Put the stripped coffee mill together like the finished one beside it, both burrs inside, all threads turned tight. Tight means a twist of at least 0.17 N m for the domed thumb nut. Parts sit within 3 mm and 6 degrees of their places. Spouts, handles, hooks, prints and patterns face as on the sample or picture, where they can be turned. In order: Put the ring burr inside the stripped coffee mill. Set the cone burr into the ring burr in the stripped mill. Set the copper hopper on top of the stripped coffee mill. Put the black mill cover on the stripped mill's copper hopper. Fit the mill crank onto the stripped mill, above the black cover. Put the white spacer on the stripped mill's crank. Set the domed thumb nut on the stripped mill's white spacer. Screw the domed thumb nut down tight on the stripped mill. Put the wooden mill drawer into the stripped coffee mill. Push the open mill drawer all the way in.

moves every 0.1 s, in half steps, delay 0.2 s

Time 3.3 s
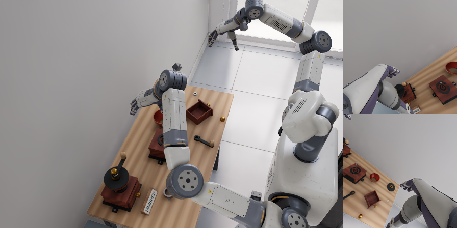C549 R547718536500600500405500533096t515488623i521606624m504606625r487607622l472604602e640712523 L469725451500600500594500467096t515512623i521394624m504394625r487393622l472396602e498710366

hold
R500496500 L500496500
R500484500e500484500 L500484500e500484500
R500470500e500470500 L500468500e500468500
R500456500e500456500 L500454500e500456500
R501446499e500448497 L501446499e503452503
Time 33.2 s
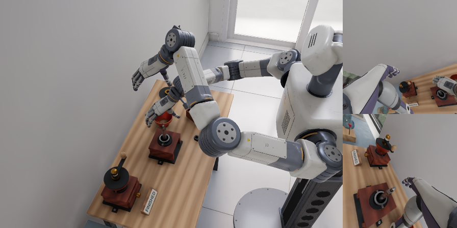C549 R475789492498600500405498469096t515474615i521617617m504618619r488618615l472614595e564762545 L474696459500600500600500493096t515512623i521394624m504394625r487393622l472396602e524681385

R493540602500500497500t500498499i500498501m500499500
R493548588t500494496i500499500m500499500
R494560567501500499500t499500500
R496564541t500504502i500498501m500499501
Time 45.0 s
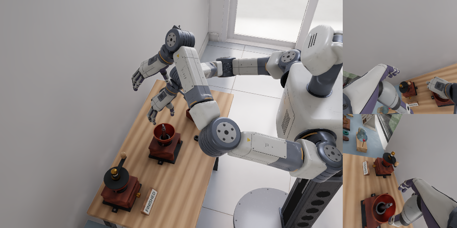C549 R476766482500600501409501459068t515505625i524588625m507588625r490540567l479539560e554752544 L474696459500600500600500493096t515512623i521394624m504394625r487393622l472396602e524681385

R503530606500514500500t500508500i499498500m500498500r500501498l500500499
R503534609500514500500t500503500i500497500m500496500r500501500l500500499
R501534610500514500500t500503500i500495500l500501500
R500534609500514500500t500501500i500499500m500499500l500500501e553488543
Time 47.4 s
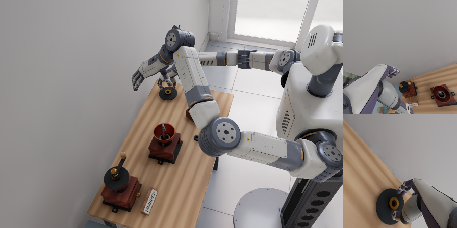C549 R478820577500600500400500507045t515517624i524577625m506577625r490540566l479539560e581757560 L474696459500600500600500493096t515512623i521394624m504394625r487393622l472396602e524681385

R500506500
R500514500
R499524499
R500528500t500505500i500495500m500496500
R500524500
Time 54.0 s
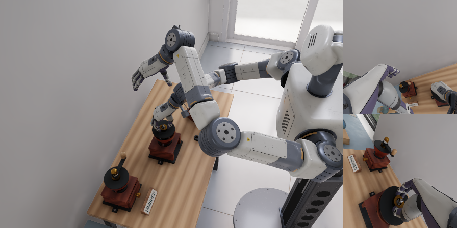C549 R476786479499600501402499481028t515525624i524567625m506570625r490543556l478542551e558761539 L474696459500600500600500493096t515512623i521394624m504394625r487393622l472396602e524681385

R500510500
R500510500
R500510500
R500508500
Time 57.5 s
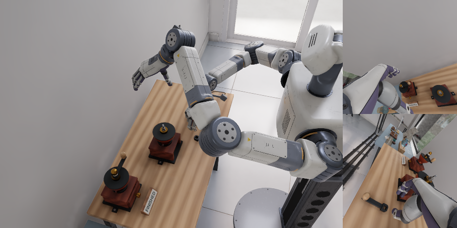C549 R516805494500600500441500419038t515520624i524573625m506574625r490540566l479539560e592754566 L474696459500600500600500493096t515512623i521394624m504394625r487393622l472396602e524681385

R500538500
hold
hold
hold
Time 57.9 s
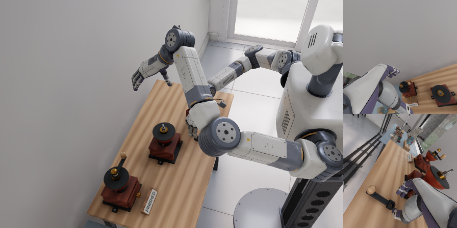C549 R516817494500600500443500418038t515520624i524573625m506573625r490540566l479539560e593758563 L474696459500600500600500493096t515512623i521394624m504394625r487393622l472396602e524681385

hold
R497508500
R500518500
R500528500
R500534500
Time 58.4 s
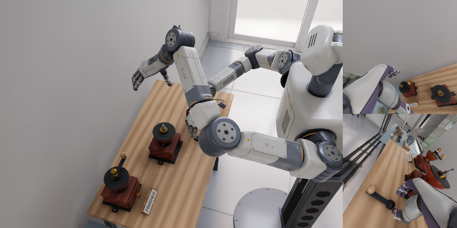C549 R516819494500600500443500418038t515520624i524573625m506573625r490540566l479539560e593759563 L474696459500600500600500493096t515512623i521394624m504394625r487393622l472396602e524681385

R500536500
R500536500t500505500i500495500m500495500
R500530500
R500522500i500495500m500495500
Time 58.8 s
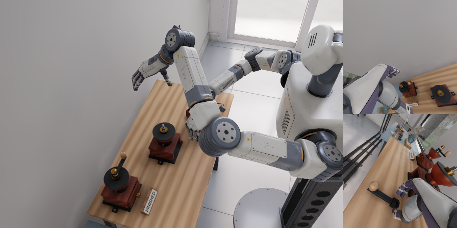C549 R516825494500600500443500418038t515520624i524573625m506573625r490540566l479539560e593761562 L474696459500600500600500493096t515512623i521394624m504394625r487393622l472396602e524681385

R500512500t500504500i500495500m500495500
Ri500495500m500495500
Rt500504500i500495500m500495500
R500500500t500499500i500495500m500501500
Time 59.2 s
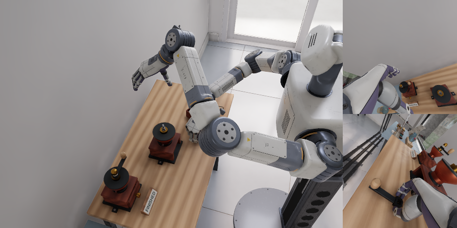C549 R516829494500600500443500418025t515526624i524566625m506566625r490540566l479539560e593763560 L474696459500600500600500493096t515512623i521394624m504394625r487393622l472396602e524681385

Rt500506499i499498499m500498499l500500499
Rt501513497i499496498m500495498r500500497l501500497
Rt502519495i499493498m500492497
Rt502517495i499492498r500500497l501501497
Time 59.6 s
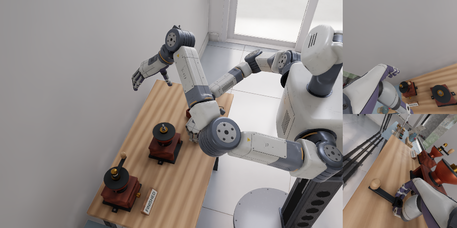C549 R516829494500600500443500418023t515526624i524564625m506564625r490540566l478539559e593763560 L474696459500600500600500493096t515512623i521394624m504394625r487393622l472396602e524681385

Rt502517495i499491498m499491497r500500497l501500497
Rl501500498
R500498500r500500497l500500498
R500484500
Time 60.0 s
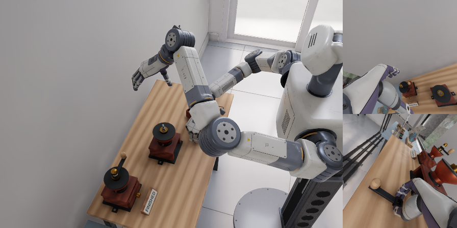C549 R516829494500600500443500418021t515528624i524564626m506564625r490540561l479539555e594763560 L474696459500600500600500493096t515512623i521394624m504394625r487393622l472396602e524681385

R500464500r500501497l500500498
R499434501501496499500
R499412499501492499500r500501498l500501498
R493396496503488500500
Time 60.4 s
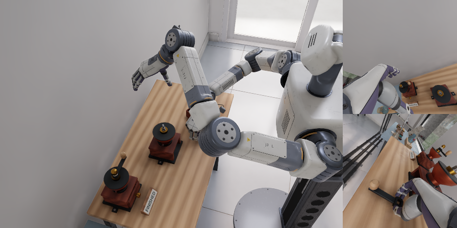C549 R516824494500600500444500417021t515528624i524564626m506564625r490541558l479540553e593761561 L474696459500600500600500493096t515512623i521394624m504394625r487393622l472396602e524681385

R486394495504484499500
R470394488504480499500t499516495m500488495r500501499l500501499
R457402481504478499500t498513496i500498499
R440410475504478499500
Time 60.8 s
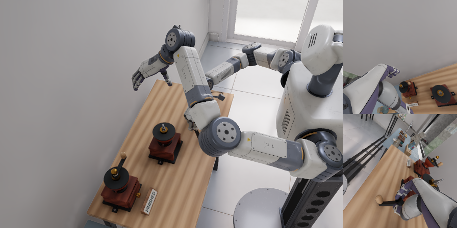C549 R514803494500600503452502412014t518532623i523556623m506565626r490541557l478541552e589755564 L474696459500600500600500493096t515512623i521394624m504394625r487393622l472396602e524681385

R428420471504478499500
R418432467504480499500
R413442463503480500500
R412448462503482500500t497513496r499501499
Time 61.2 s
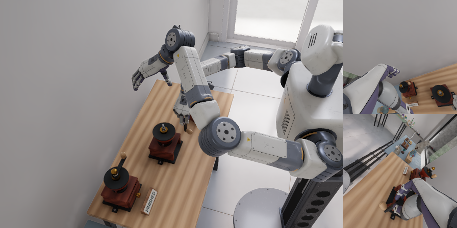C549 R498783488500600506468506405014t517531624i523554623m506565626r490542556l478541551e567752555 L474696459500600500600500493096t515512623i521394624m504394625r487393622l472396602e524681385

R415452464504482501500
R430464471504486501500
R446480478503490500500
R467506488501494501500
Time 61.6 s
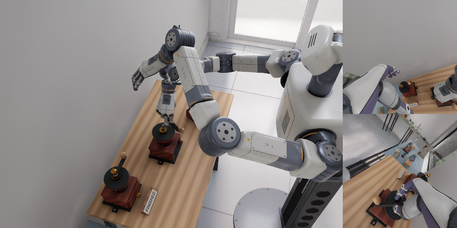C549 R481773481500600508480508402014t517531624i523554623m506566626r490543556l478541551e549747541 L474696459500600500600500493096t515512623i521394624m504394625r487393622l472396602e524681385

R483522495
R494520500
R499508501
hold
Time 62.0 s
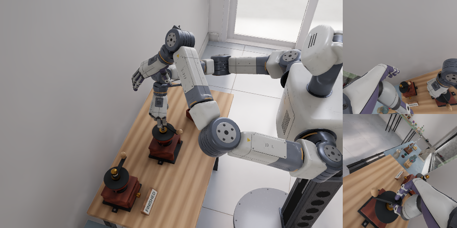C549 R477776479499600509483508402014t516531624i523554622m506566626r490543556l478541551e546746537 L474696459500600500600500493096t515512623i521394624m504394625r487393622l472396602e524681385

hold
R500486497500502500500m499485494e497488506
R504476493496504499500
R513480484491512497500
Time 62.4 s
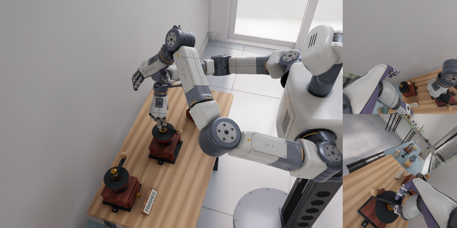C549 R477775479499600509483508402014t516531624i523554623m506566626r490543556l478541551e546746538 L474696459500600500600500493096t515512623i521394624m504394625r487393622l472396602e524681385

R519500474486520495500t497512496m500486494
R525518466482528493500
R528530463479530493500
R529536461479532493500
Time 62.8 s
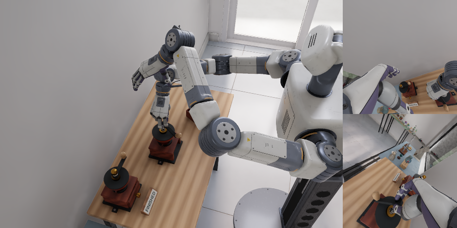C549 R480773475502600501473502404014t516531624i523554623m506565626r490543556l478541551e547747539 L474696459500600500600500493096t515512623i521394624m504394625r487393622l472396602e524681385

R529534461479532493500
R531536460477532492500
R529536461477530492500
R529536461479530493500
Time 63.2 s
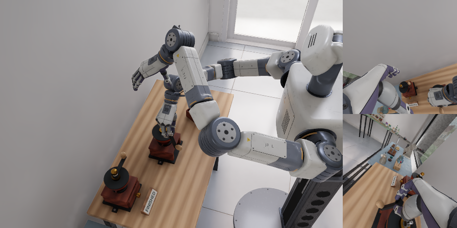C549 R487782465506598483448488415014t514530624i523554623m507565626r490543556l478541551e557758542 L474696459500600500600500493096t515512623i521394624m504394625r487393622l472396602e524681385

R531534460480530492500
R532536461480532492500
R531536460479532493500t500513497
R531536460479532493500
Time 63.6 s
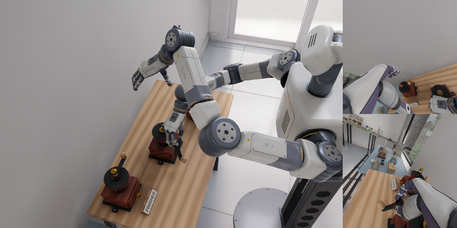C549 R493789456506594467430480431014t514530624i523554623m507565626r490543556l478541551e566767542 L474696459500600500600500493096t515512623i521394624m504394625r487393622l472396602e524681385

R531536460477530492500
R532538461477530492500
R531540463479532493500
R526544467479532493500
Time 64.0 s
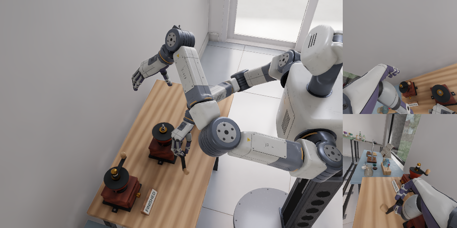C549 R498796448503588453417476450015t514530624i523554623m507565626r490543556l478541551e574775539 L474696459500600500600500493096t515512623i521394624m504394625r487393622l472396602e524681385

R522548474479532493500
R514552486480532492500t501514496m499486494
R510558493480530492500
R506568497484524493500
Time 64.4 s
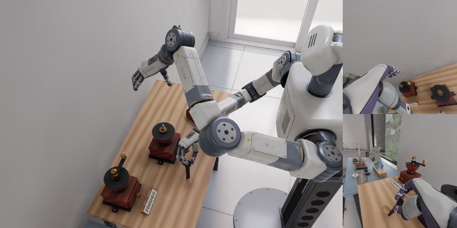C549 R503806441493579439406475477015t514530624i523554623m506565626r490543556l478541551e592788528 L474696459500600500600500493096t515512623i521394624m504394625r487393622l472396602e524681385

R503576500490516496500
R500566500496508499500
R500550500
R500526500
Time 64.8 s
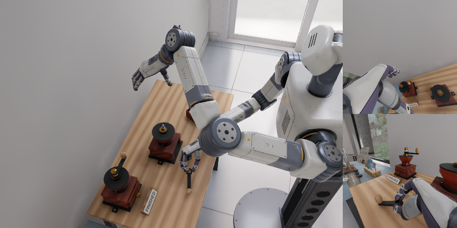C549 R504820441488574434403476491014t515530624i523554623m506565626r490543556l478541551e601792522 L474696459500600500600500493096t515512623i521394624m504394625r487393622l472396602e524681385

hold
hold
R500500500
hold
R500504500
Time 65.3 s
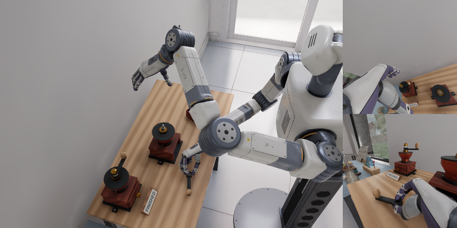C549 R504823441488574434403476492014t516530624i523554623m506565626r490543556l478541551e601793522 L474696459500600500600500493096t515512623i521394624m504394625r487393622l472396602e524681385

R500506500
R500510500
R500510500
R499510501
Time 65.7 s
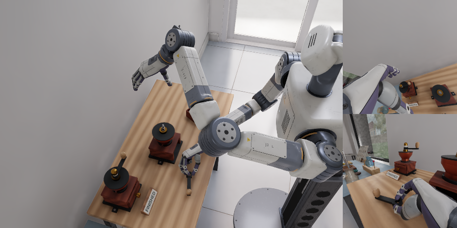C549 R504825441488574434403476492014t516530624i523554623m506565626r490543556l478541551e601793522 L474696459500600500600500493096t515512623i521394624m504394625r487393622l472396602e524681385

R500510503
R500510503
R500510500
R500508500
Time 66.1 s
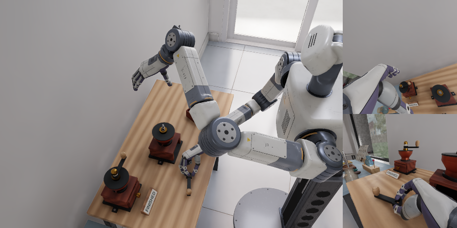C549 R504827441488574434403476491014t516530624i523554623m506565626r490543556l478541551e601792522 L474696459500600500600500493096t515512623i521394624m504394625r487393622l472396602e524681385

R500508500
hold
hold
hold
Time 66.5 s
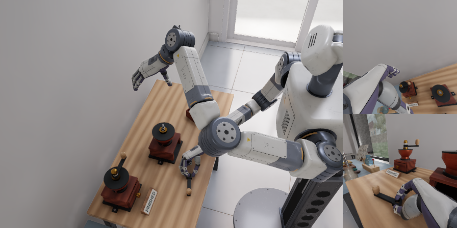C549 R504828441488574434403476492014t516530624i523554623m506565626r490543556l478541551e601792522 L474696459500600500600500493096t515512623i521394624m504394625r487393622l472396602e524681385

Rt499507498m500493497
R500500500t500499500m500499500
Rt500498500i500502500m500502500
Rt500496500i500505500m500504500
Rt499494500i501510501m500506499r500499502l500499501
Rt499493500i501511502r501497503l501498505
Rt498493500i501509502m500502499r500498506l501498505
Ri500506501r500499504l501498504
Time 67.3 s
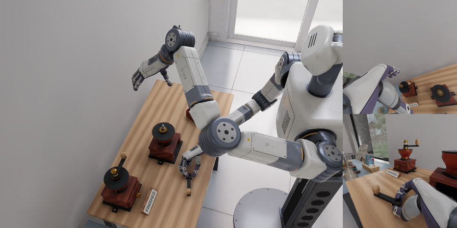C549 R504828441488574434403476492025t516526624i523562623m506570626r490542557l478541551e601792522 L474696459500600500600500493096t515512623i521394624m504394625r487393622l472396602e524681385

R500492500t498492500i500506501m500502500l500500504
R500478500t498492501r500500502
R500470497507502498500t499496500r500500502l500500503
R500474494516506496500t500502500r500500502
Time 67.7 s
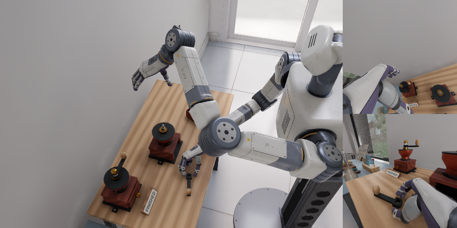C549 R504827441488574434403477491037t515519624i524571625m506572625r490540562l478539557e601792522 L474696459500600500600500493096t515512623i521394624m504394625r487393622l472396602e524681385

R498482493525508491500i500501500r500500502l501500501
R498486493532510490500r500500502
R497490492535510490500r500500502e481508454
R497492492537510488500t500501500e461500474
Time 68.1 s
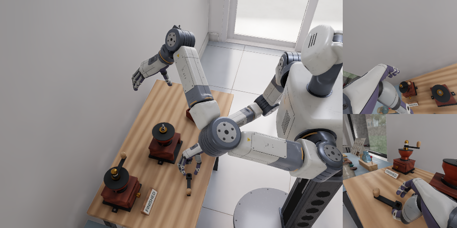C549 R504822440489584447402483493039t515519624i524573625m506573625r490540565l479539560e602795513 L474696459500600500600500493096t515512623i521394624m504394625r487393622l472396602e524681385

R496492493537510491500e442492491
R497492492537512491500e431486497
R497492492537512488500e432486487
R497494492537510488500e442488465
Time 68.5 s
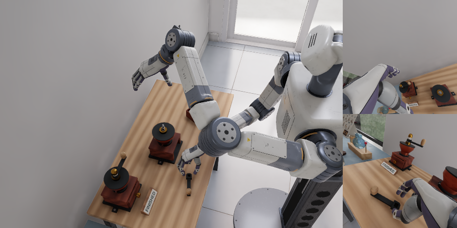C549 R503821440492596472400491498038t515520624i524573625m506573625r490540566l479539560e592794510 L474696459500600500600500493096t515512623i521394624m504394625r487393622l472396602e524681385

R498496490534510488500
R500496492530508490500
R500496494521506493500
hold
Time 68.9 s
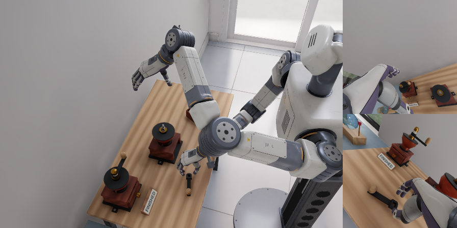C549 R503820439499600496400499504038t515520624i524573625m506573625r490540566l479539560e582792501 L474696459500600500600500493096t515512623i521394624m504394625r487393622l472396602e524681385

R500500500503500500500
hold
R500500500
R500504500
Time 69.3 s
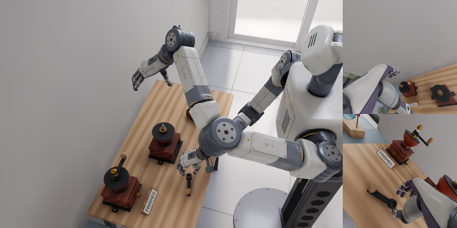C549 R503820439500600500400500505038t515520624i524573625m506573625r490540566l479539560e580792500 L474696459500600500600500493096t515512623i521394624m504394625r487393622l472396602e524681385

R500514500
R499528501
R499536501
R500536500t500504500i500495500m500495500
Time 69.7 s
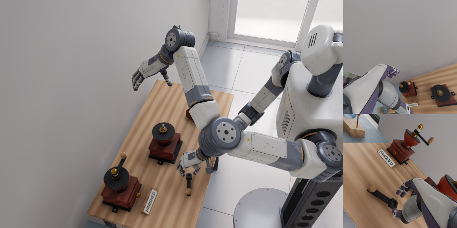C549 R503822439500600500400500505038t515520624i524573625m506573625r490540566l479539560e581792500 L474696459500600500600500493096t515512623i521394624m504394625r487393622l472396602e524681385

R500532500
R500522500t500504500i500495500m500495500
Rt500504500i500495500m500495500
Ri500495500m500495500
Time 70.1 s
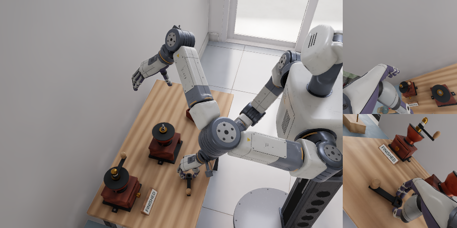C549 R503829439500600500400500505030t515523624i524568625m506568625r490540566l479539560e582793500 L474696459500600500600500493096t515512623i521394624m504394625r487393622l472396602e524681385

Rt500504500i500495500m500495500
Rt500505500i500495500m500495500
Rt500501500i500499500m500495500
Rt501508498i499497499m500497499l500500499
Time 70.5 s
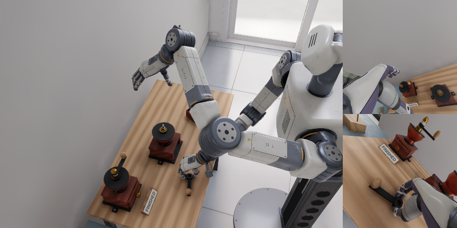C549 R503829439500600500400500505024t515525625i524563626m506563626r490540566l479539560e582793500 L474696459500600500600500493096t515512623i521394624m504394625r487393622l472396602e524681385

Rt502517496i498493498m500495497r500500497l500500497
Rt502524493i498490497m500492496l501500497
Rm500491496r500500497
Rt502523493i499488496m499489495r500500497l501501497
R500494500
